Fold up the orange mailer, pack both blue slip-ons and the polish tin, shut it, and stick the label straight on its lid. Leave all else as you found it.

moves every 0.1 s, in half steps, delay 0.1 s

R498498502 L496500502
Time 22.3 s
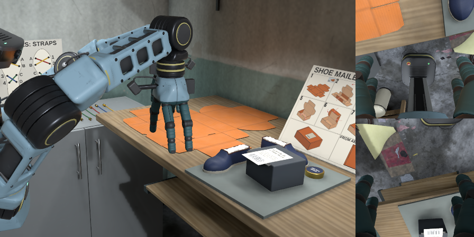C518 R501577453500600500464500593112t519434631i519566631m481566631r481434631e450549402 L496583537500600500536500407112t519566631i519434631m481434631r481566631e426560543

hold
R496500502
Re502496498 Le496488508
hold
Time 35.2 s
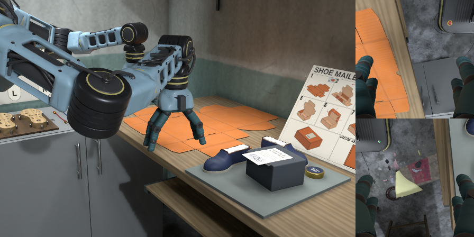C518 R504589477500600500593500536112t519434631i519566631m481566631r481434631e472547408 L470589563500600500407500464112t519566631i519434631m481434631r481566631e401547593

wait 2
R496498500
R496496500
hold
R496498498
hold
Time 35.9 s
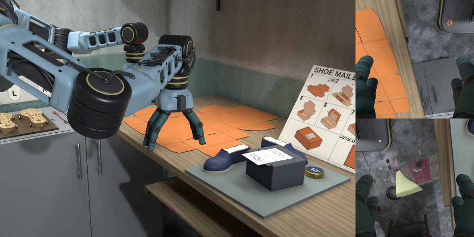C518 R503589477500600500593500536112t519434631i519566631m481566631r481434631e472547408 L470589563500600500407500464112t519566631i519434631m481434631r481566631e401547593

hold
hold
R498498500
B504506504
B511516512
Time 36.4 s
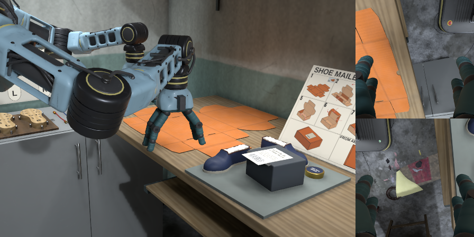C518 R503589477500600500593500536112t519434631i519566631m481566631r481434631e472547408 L470589563500600500407500464112t519566631i519434631m481434631r481566631e401547593

B520529521
B527539528
B531546533
B534551537
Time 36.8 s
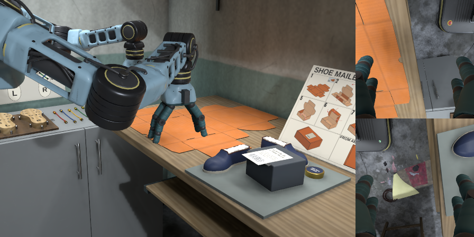C518 R506589495500600500591500541112t519434631i519566631m481566631r481434631e478547426 L468589579500600501409500459112t519566631i519434631m481434631r481566631e397547607

B535553538
B534551536
B530545532
B525538527
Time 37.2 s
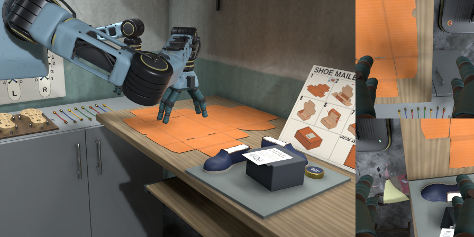C518 R509589535500600500586500551112t519434631i519566631m481566631r481434631e488547462 L462589615500600500413500450112t519566631i519434631m481434631r481566631e389547634

B519528521
B511516512
hold
hold
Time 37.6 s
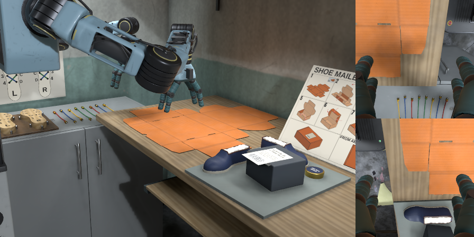C518 R508589559500600499583500556112t519434631i519566631m481566631r481434631e492547483 L456590636500600500417500444112t519566631i519434631m481434631r481566631e382547649

hold
hold
hold
hold
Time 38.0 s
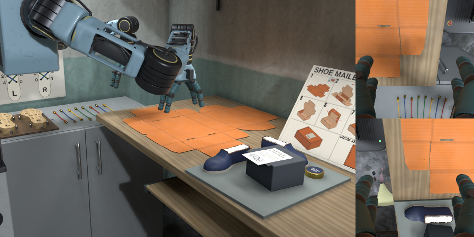C518 R508589556500600500583500556112t519434631i519566631m481566631r481434631e492547483 L457589633500600501417500445112t519566631i519434631m481434631r481566631e382547649

hold
L497498495500500500500
hold
hold
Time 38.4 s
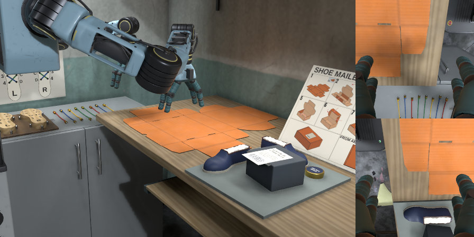C518 R508589558500600500583500556112t519434631i519566631m481566631r481434631e492547483 L457589635500600500417500445112t519566631i519434631m481434631r481566631e382547649

hold
hold
E501507
E502530
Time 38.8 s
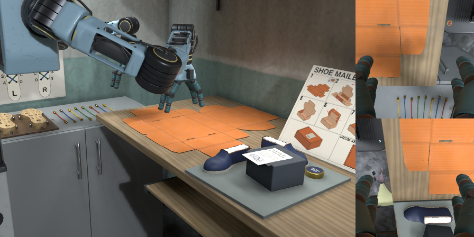C518 R508589557500600500583500556112t519434631i519566631m481566631r481434631e492547483 L457589634500600500417500445112t519566631i519434631m481434631r481566631e382547649

E504562
E506590
E507602
E507592
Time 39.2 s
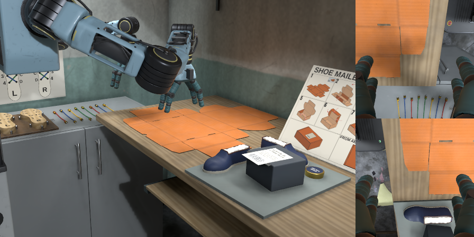C518 R508589557500600500583500556112t519434631i519566631m481566631r481434631e492547483 L457589634500600500417500445112t519566631i519434631m481434631r481566631e382547649

E505563
hold
hold
hold
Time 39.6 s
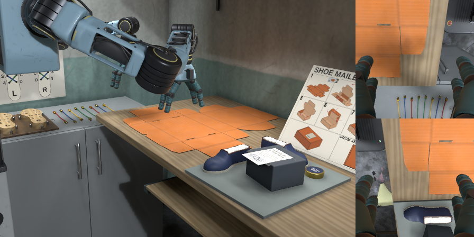C518 R508589557500600500583500556112t519434631i519566631m481566631r481434631e492547483 L457589634500600500417500445112t519566631i519434631m481434631r481566631e382547649

hold
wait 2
R542508514507500492500 L527508532506500489500
R585516530514500482500 L558516567513498481500
R620522544520502473500 L584522597518498472500
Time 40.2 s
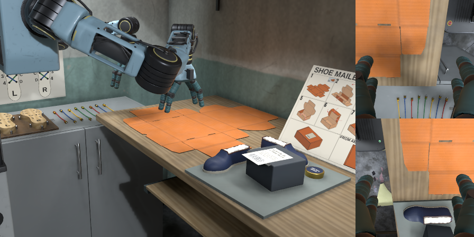C518 R509589558501600500583499556112t519434631i519566631m481566631r481434631e492547484 L457589635501600500417501445112t519566631i519434631m481434631r481566631e382547649

R634526548523502470500 L594526611519500468500
R637526549523500468500 L597526614522500465500
R639526550525500464500 L595526615525500464500
R637526549525500462500 L595524613525500462500
